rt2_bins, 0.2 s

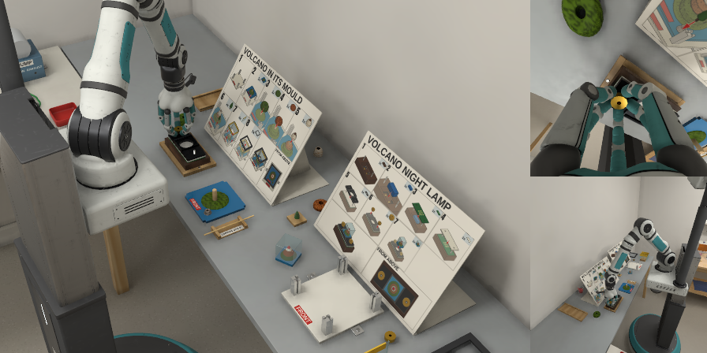R 409 332 925, 0 1 -100, -40 -92 -1, 23, tips 0 -19 147, 19 -6 147, 11 16 146, -12 16 147, -18 -6 148. Base. Camera -352 -1268 2196, 43 64 -64, 83 -55 0

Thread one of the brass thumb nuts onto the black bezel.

0 128 128 129 127 127 205 215 128 126 128 130 127 128 130 129 128 127 129 128 126 127 128 128 128 128
